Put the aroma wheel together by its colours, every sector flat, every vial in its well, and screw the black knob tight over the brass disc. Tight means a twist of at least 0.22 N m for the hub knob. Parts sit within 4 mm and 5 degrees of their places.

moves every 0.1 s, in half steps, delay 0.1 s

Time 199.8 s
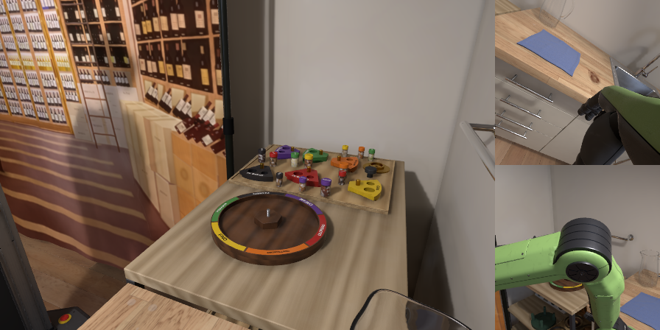C522 R345571295500600500583500445096t515488623i521606624m504606625r487607622e287460310

hold
R497498492500496500500
R491498481502488502500
R484496468504480501500
R474496459504472501500
R470494454502468502500
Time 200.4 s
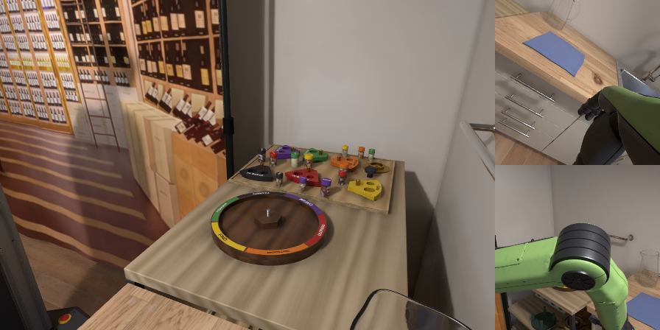C522 R342570290499600502588502453096t515488623i521606624m504606625r487607622e282461309

R468490454502466500500
R466488458500466498500
R467488462500468498500
R469488468498472498500
R474490473498476498500
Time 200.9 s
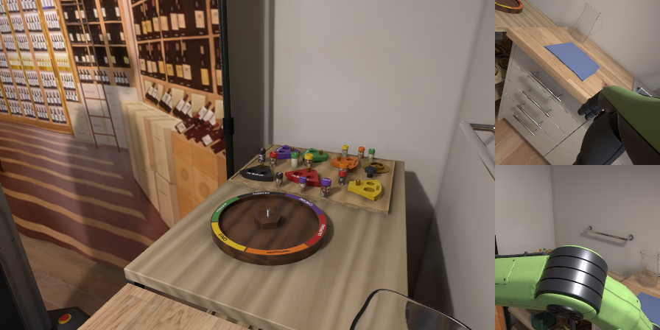C522 R334568279499600502598501481096t515488623i521606624m504606625r487607622e270466309

R479492479498480498500
R484494484498486498500
R491496491498492500500
R496498497
hold
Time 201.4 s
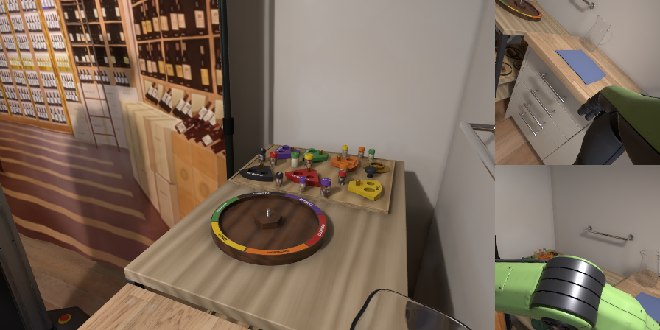C522 R329566275500600500600500495096t515488623i521606624m504606625r487607622e267468309

hold
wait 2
B500500501
B500500510
B500500525
R502498502 B500500542
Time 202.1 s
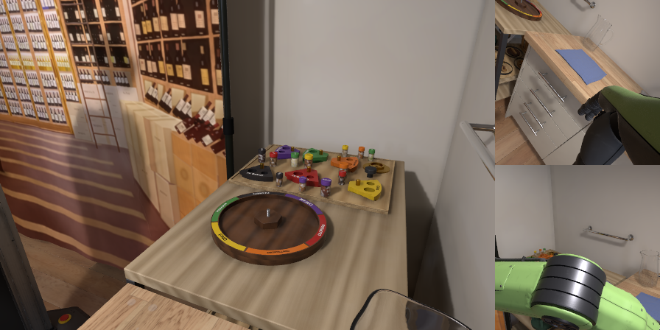C522 R330566275500600500600500495096t515488623i521606624m504606625r487607622e268468309

B500500556
R506500503 B500500567
B500500573
B500500573
R500498500 B500500570
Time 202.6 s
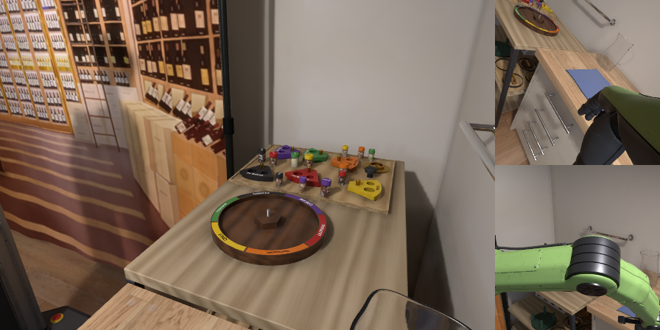C522 R362566286500600500599500515096t515488623i521606624m504606625r487607622e294468306

B500500562
B500500551
R498500500 B500500536
B500500520
R496500499 B501500508
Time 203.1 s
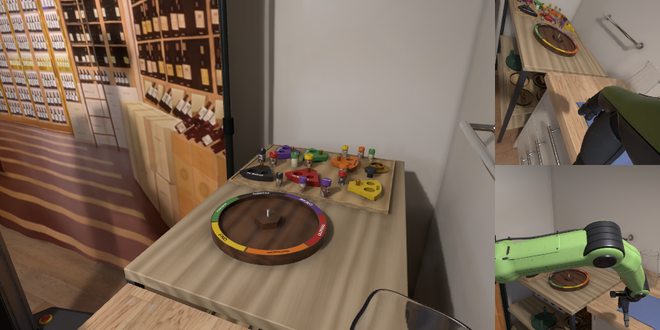C522 R391566304500600500594500535096t515488623i521606624m504606625r487607622e320468310

R496500497 B503500506
B507500514
B511500523
R506500503 B515500532
B518501539
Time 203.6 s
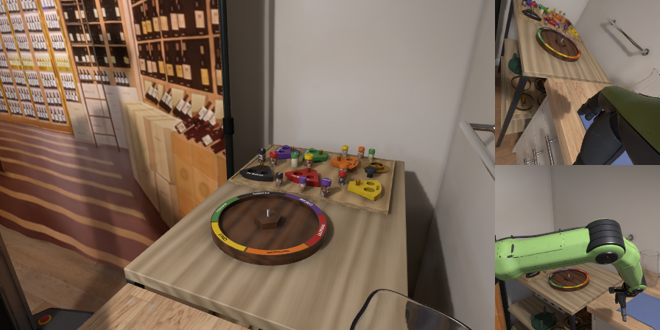C522 R398566307500600500592500539096t515488623i521606624m504606625r487607622e328468310

R503500504 B521501547
B524501553
B527501558
R502498502 B530502565
B533502571
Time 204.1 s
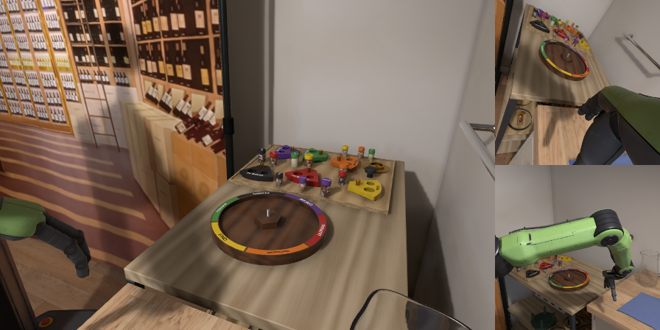C522 R430566327500600500584500554096t515488623i521606624m504606625r487607622e360468318

B535502575
R501500504 B537503578
B538503583
B539503585
B540503585
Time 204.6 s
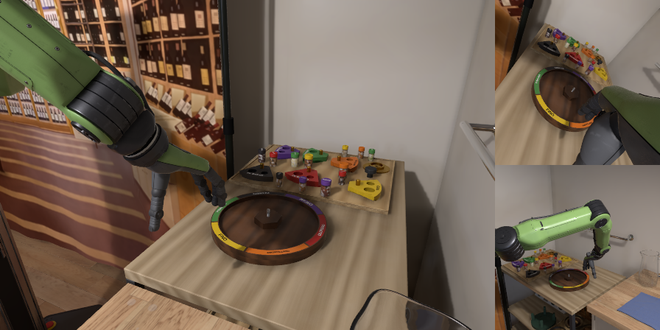C522 R473566368500600500566500575096t515488623i521606624m504606625r487607622e407468340

B541504588
R498498502 B541504589
B541504588
B540504585
B539504584
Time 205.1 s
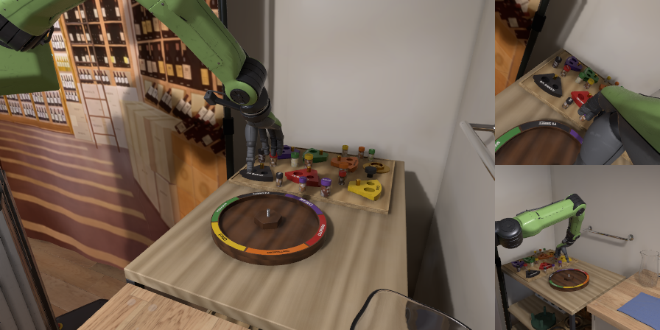C522 R506566428500600500540500592096t515488623i521606624m504606625r487607622e452468380

B538504582
R498498500 B537503578
B536503574
B534503571
B531503567
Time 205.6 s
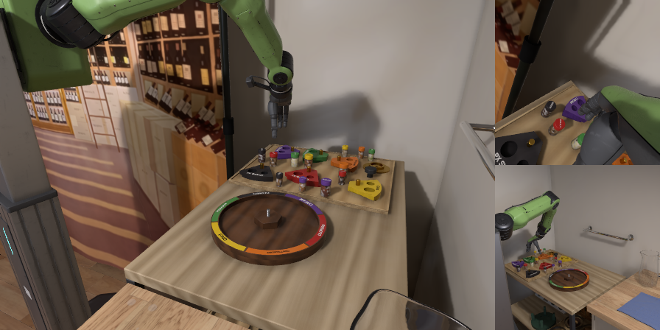C522 R518566490500600500511500599096t515488623i521606624m504606625r487607622e481468429

B528502561
R498498498 B526502554
B523502548
B519502542
R500500498 B516501534
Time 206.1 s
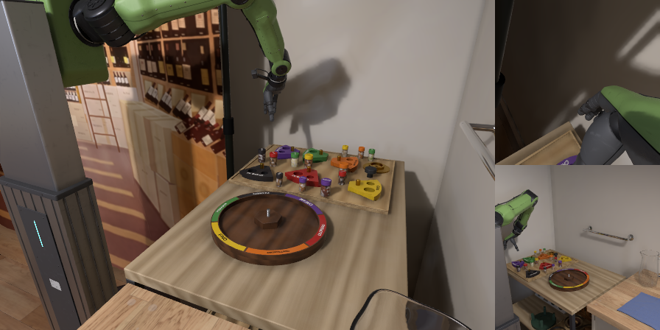C522 R516566536500600500490500599096t515488623i521606624m504606625r487607622e492468469

B513501528
B509501520
B505501513
R501500496
hold
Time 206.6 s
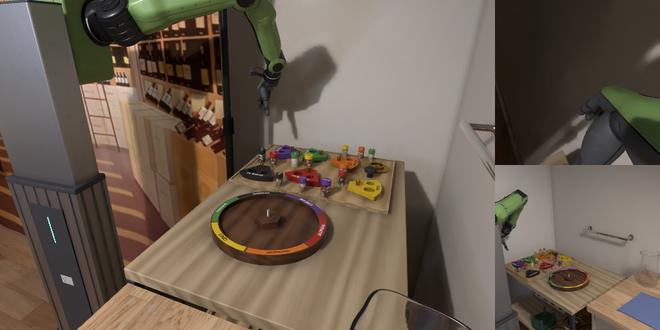C522 R512566555500600500481500598096t515488623i521606624m504606625r487607622e494468486

hold
hold
hold
hold
hold
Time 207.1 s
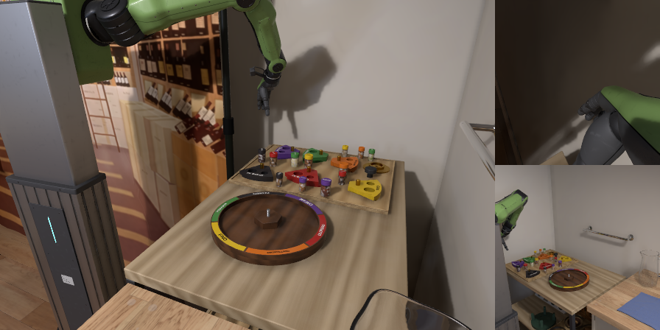C522 R512566555500600500481500598096t515488623i521606624m504606625r487607622e494468486

hold
B500500500
hold
Ri501500500r500487501
Ri502500500m501500500r500460494
Ri502500500m502500500r502440468
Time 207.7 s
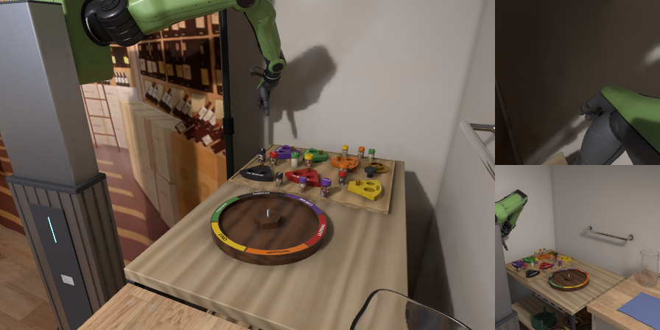C522 R512566555500600500481500598096t515488623i521606624m504606625r488603622e494468486

Rm502500500r503451451
Rr503478455
Rr501496476
hold
Rt500501501i500497501m500498500
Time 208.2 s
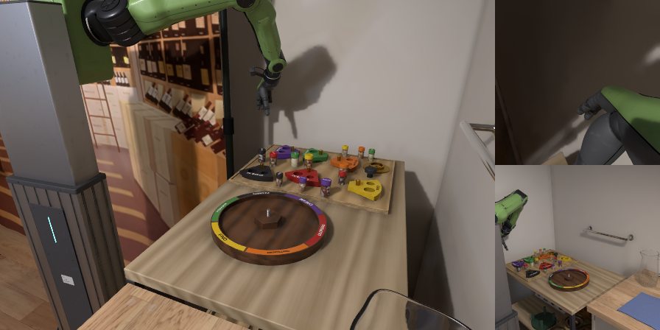C522 R512566555500600500481500598096t515488623i523606624m506606625r490540569e494468486

R512490500500504502500t500510501i500487501m500490500r500500499
R531476502501512506500t500514501i500486501m500488500
R551460501502520512500t500513501i501489500m500488500
R564448499500524514500i501490500m500488500
R574438498500528514500i500489500m500488500
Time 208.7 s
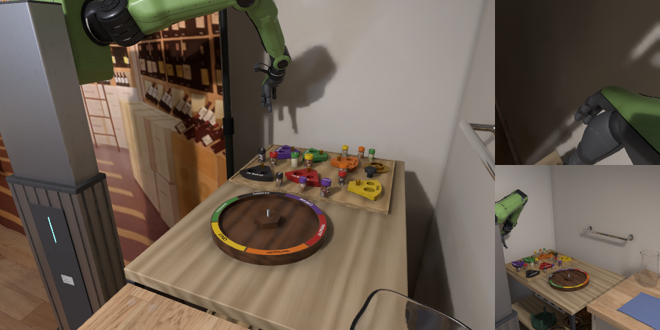C522 R517562555496600501488499599077t515501626i523591626m506594625r490540566e494468486

R576434498500530514500t500503498i500489500m500488500
R576432496500532512500t500509500i500489500m500488500
R574432492499532510500t500512500i500488500m500488500
R571432490499530508500t500511500i500494500m500489500
R565434489499530508500t500510500i500495500m500495500
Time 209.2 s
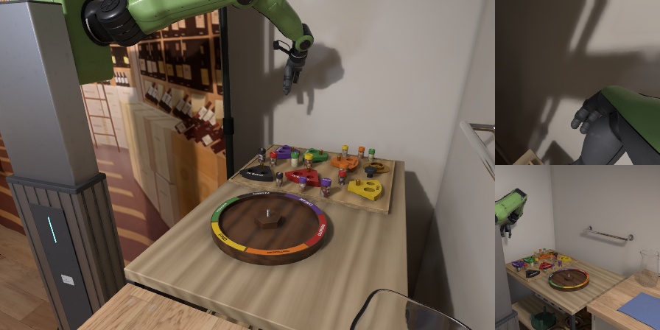C522 R536545554484599503515499599047t515512625i524573626m506574625r490540566e494466487

R557440490499528506500t500511500m500497500
R549448491498524502500t500501499i500496499m500498499
R537460493500518500500t500501500i500499500m500499500
R526470495500514500500t500501500i500499500
R516484498500508500500t500508499i499497499m500498499r500500499
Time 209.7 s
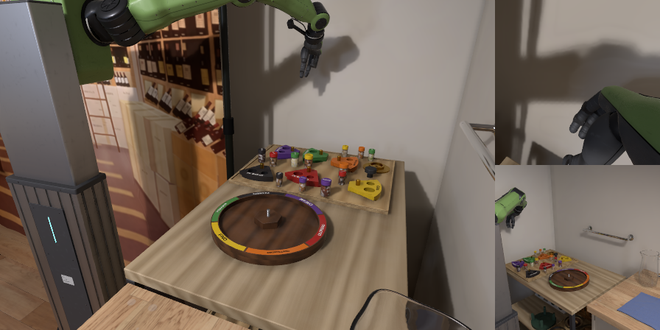C522 R550531552481598507536501593031t515521624i524567625m506567625r490540566e493465490

R506494499t500504500i499500500m500499500r500501500
Rt500503500i500499500m500498500
Rt500500501i501502501m500501501
hold
R500502500i500501500r500499500
R500510500e500510500
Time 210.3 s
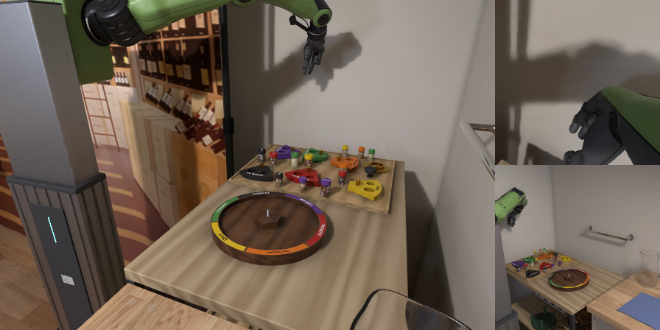C522 R552529552481598507540501592025t515527625i524567626m506567625r490541566e493465491

R500520500e500522500
R500532500e500534500
R500540500e500540500
R500548500e500544498
R500556500e502548498
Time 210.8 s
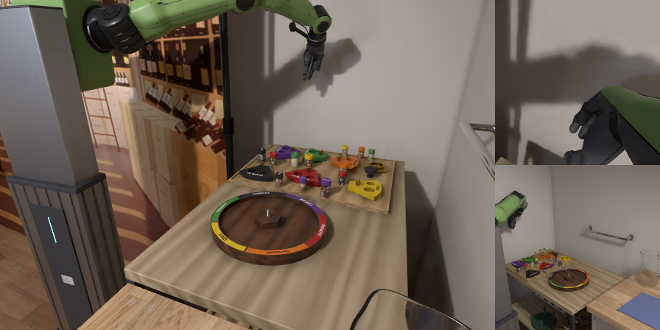C522 R552535552481598507540501592026t515527625i524567625m506567626r490540566e493471491

R500554502e500548498
R500550502e500548500
R500546502e500546500
R500544500e500546500
R500548500e500548498
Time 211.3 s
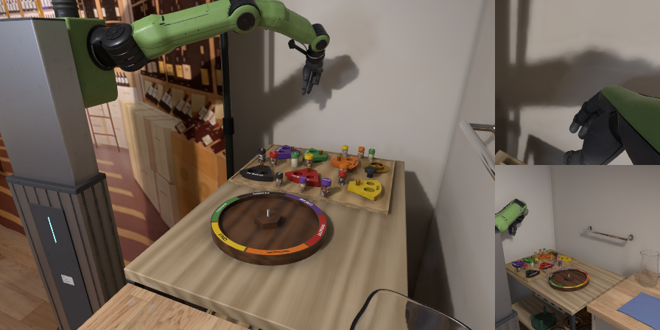C522 R552548552481598507540501592026t515527625i524567625m506567626r490540566e493483490

R500548500e500548500
R500548500e500546500
R500548500e500546500
R500546502e500546500
R500546502e500546500
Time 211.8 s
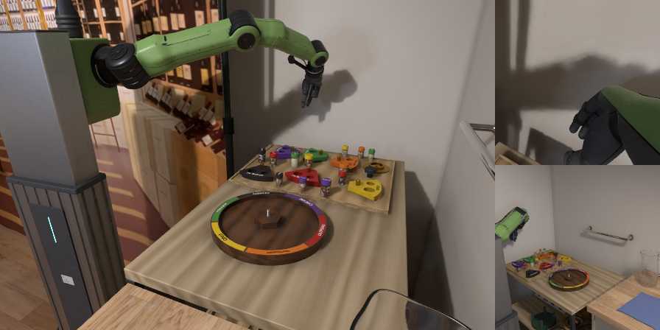C522 R552561552481598507540501592026t515527625i524567625m506567626r490540566e493496490

R500548502e500546500
R500548500e500546500
R500548500e500546500
R500548500e500548498
R500548500e500548500
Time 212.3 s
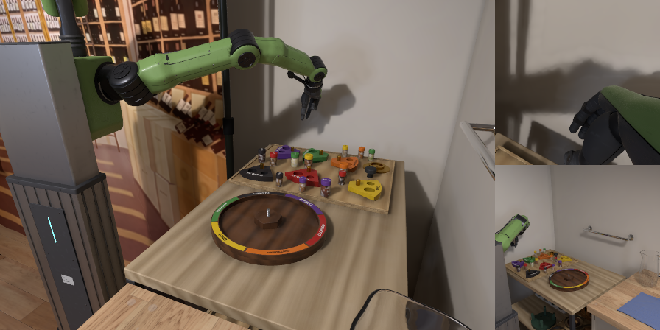C522 R552573552481598507540501592026t515527625i524567625m506567626r490540566e493508490

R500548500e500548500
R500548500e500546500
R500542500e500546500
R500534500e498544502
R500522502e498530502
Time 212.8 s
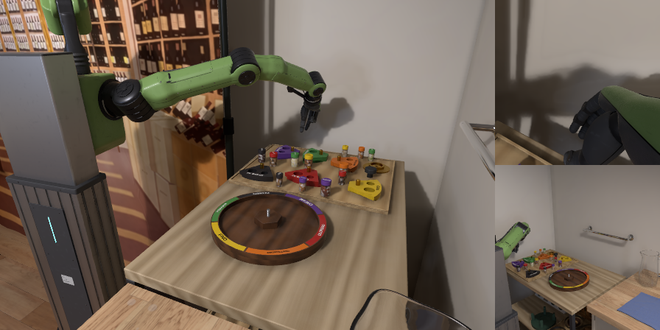C522 R552586552481598507540501592026t515527625i524567625m506567626r490540566e493521490

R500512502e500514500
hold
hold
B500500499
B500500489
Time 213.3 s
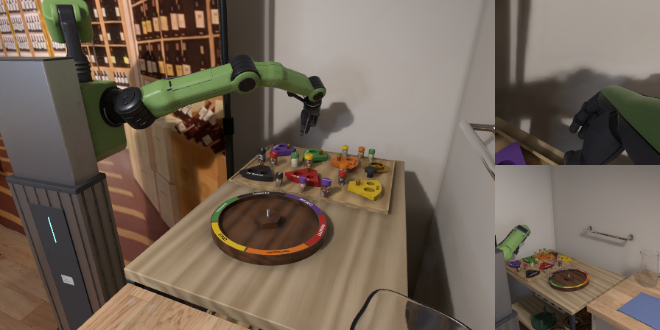C522 R552588552481598508540501592026t515527625i524567625m506567626r490540566e493525491

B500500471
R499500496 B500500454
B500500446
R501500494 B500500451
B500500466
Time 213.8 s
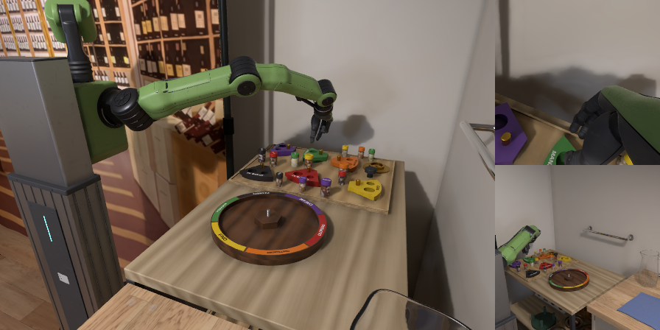C522 R560589527482598510551501586026t515527625i524567625m506567626r490540566e494525477

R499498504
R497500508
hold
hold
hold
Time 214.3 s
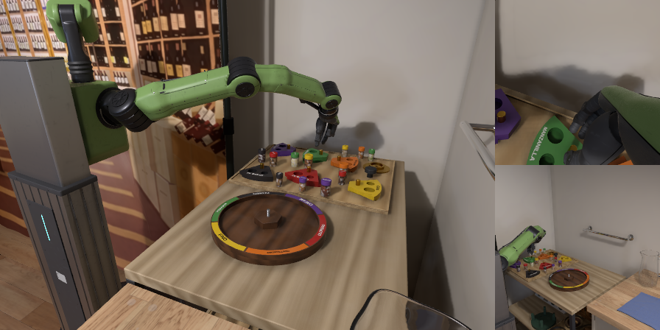C522 R562589520482598510554501584026t515527625i524567625m506567626r490540566e493525469

hold
hold
R508508503497504496500
R517516504497508492500
R515528504497506490500
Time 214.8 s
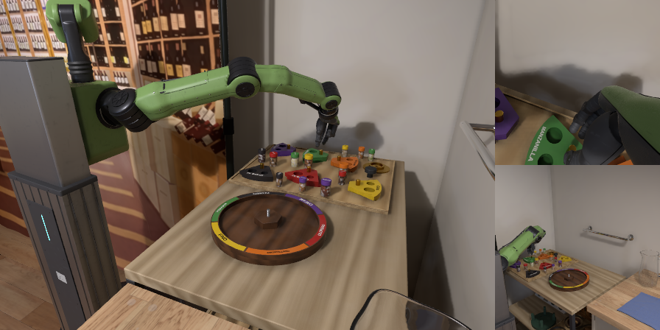C522 R563590520484598510556501583026t515527625i524567625m506567626r490540566e493525470

R504536501497504492500
R498536500
R498526500500502498500
R500514500500502498500
hold
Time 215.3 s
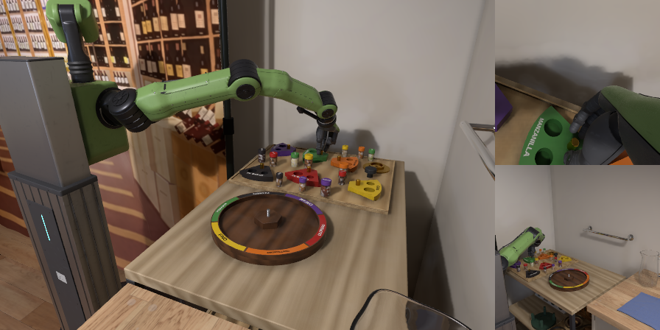C522 R564597520489599509558500581026t515527625i524567625m506567626r490540566e494526470

R500500500
hold
Rt500506500i500496500m500495500
Ri500495500
Rt500506500i500495500m500494500
Rt500506500i500494500m500494500
Rt500506500i500494500m500494500
